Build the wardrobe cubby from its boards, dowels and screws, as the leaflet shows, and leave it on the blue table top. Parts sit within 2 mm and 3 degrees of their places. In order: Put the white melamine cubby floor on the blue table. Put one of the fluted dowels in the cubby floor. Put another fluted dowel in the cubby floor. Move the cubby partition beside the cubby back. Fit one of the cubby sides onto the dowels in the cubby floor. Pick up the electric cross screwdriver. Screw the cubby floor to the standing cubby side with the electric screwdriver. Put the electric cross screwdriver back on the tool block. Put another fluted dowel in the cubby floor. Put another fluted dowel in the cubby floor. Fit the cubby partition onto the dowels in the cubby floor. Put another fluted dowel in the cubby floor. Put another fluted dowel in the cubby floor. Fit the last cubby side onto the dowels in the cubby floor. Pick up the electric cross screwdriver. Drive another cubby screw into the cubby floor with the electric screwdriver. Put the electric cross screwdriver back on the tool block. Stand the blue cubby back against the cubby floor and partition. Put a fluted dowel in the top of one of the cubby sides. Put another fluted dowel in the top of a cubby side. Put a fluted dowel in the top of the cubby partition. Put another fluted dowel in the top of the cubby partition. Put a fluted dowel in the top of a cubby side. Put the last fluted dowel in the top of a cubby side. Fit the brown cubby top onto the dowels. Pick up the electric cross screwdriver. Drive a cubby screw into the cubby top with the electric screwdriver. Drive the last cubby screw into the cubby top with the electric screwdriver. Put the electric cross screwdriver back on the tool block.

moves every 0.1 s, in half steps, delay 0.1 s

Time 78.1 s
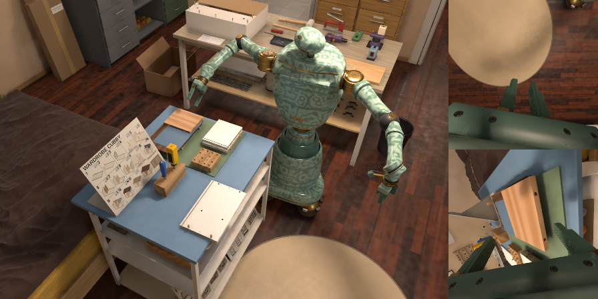C544 R450863732460562433532578554110e524802812 L687871549501600502565498576022e698808618

R514512484543508474500
R515510487544508472500
R513506491544508472500
R513504491541508473500
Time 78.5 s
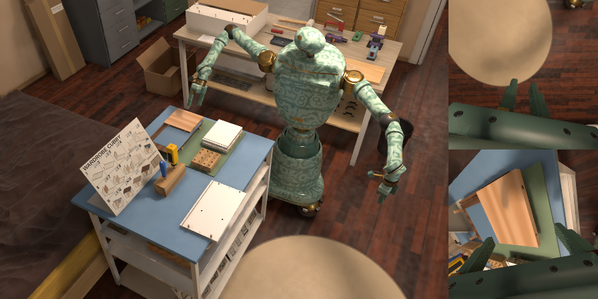C544 R454866727473587459548549573110e508782798 L687871549501600502565498576022e698808618

R514504489540512472500
R514502484533524476500
R513500482524536482500
R513498482513546486500
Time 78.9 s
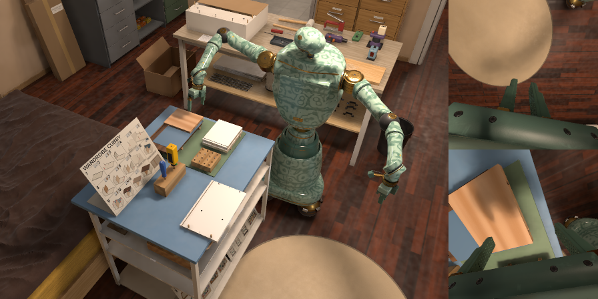C544 R457867724490599488563515576110e497783786 L687871549501600502565498576022e698808618

R511498481507550490500
R510500478505550494500
R513500477503550493500
R512500479502550492500
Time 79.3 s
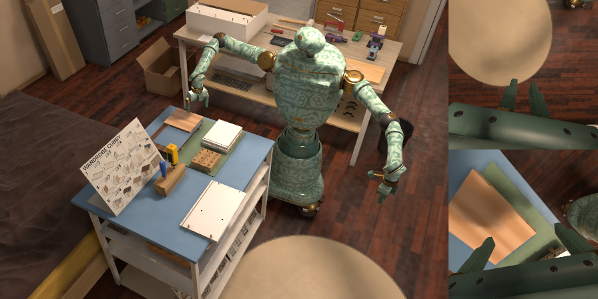C544 R459867720497600498587504548110e493787781 L687871549501600502565498576022e698808618

R510500478502550492500
R511500476503550493500
R511500476503550493500
R510498478499550493500
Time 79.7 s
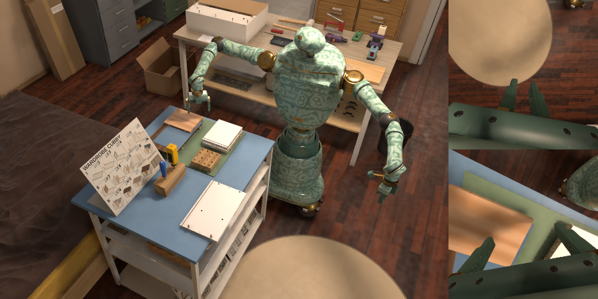C544 R462867714503600500599497511110e490791777 L687871549501600502565498576022e698808618

R513498477497548492500
R515500474496546485500
R515500472494540475500
R518498471489528466500
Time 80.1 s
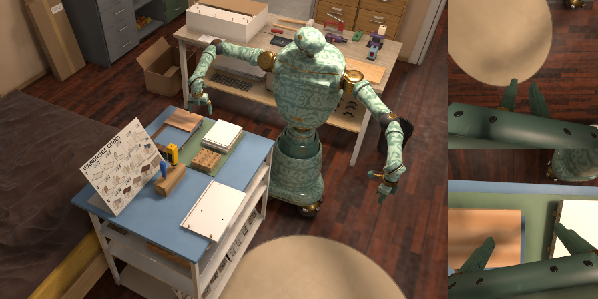C544 R465867709511599497596488474110e488795774 L687871549501600502565498576022e698808618

R523496471485516457500
R522496473482508454500
R520496472479506455500
R520494472477506454500
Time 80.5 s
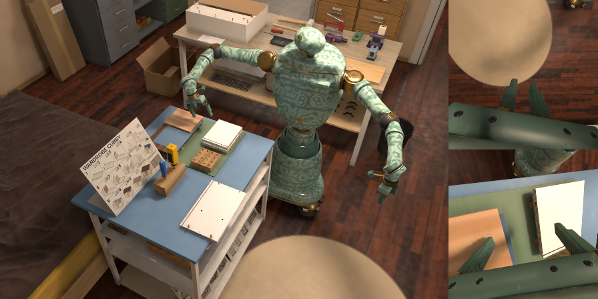C544 R469866702539590483582457463110e487799770 L687871549501600502565498576022e698808618

R520492472477506454500
R519492474479508455500
R516494475479508455500
R515512478482506463500e495536463
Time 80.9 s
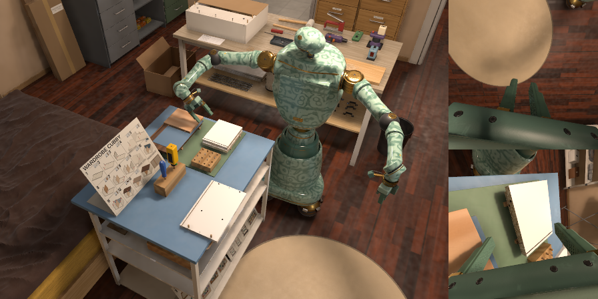C544 R473864696566567466560426470110e485807764 L687871549501600502565498576022e698808618

R512532484486504474500
R506524492492502485500
R503510499
hold
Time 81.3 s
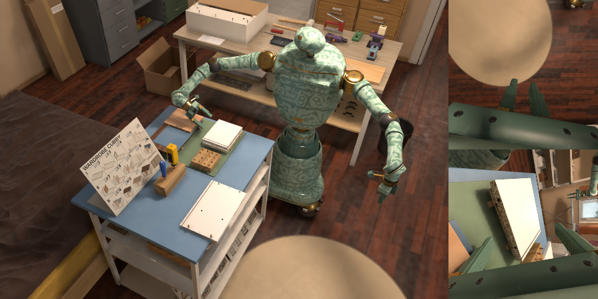C544 R475868692578546457541411478110e484814756 L687871549501600502565498576022e698808618

hold
R513506495
R525508490
R529508489
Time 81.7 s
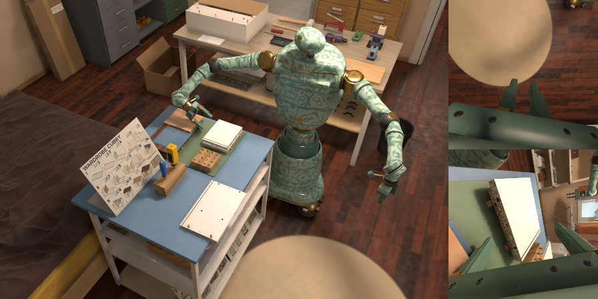C544 R476869691577547457541412478110e484814757 L687871549501600502565498576022e698808618

R529506489
R530508488
R527508489
R522506490
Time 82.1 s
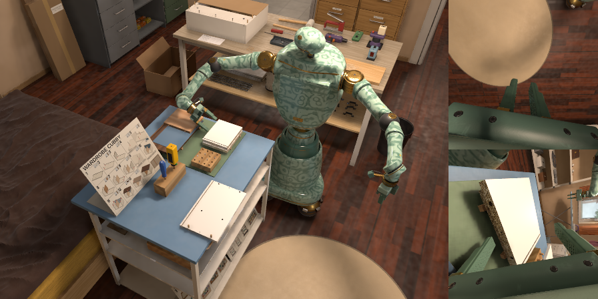C544 R483871688578547458541412478110e485814759 L687871549501600502565498576022e698808618

R516506494
R511506494
R509504495
R505494498496500494500
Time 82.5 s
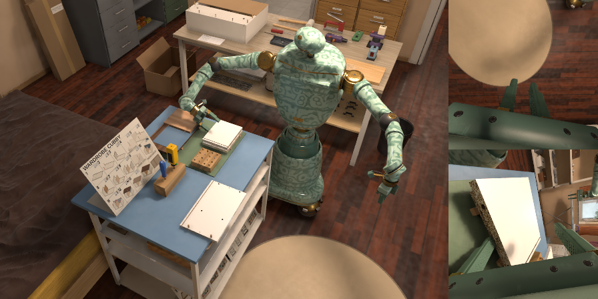C544 R486873686577547458541412477110e485814759 L687871549501600502565498576022e698808618

R502482501493500486500
R499478502492500483500
R497478501492500485500
R497486501493500490500
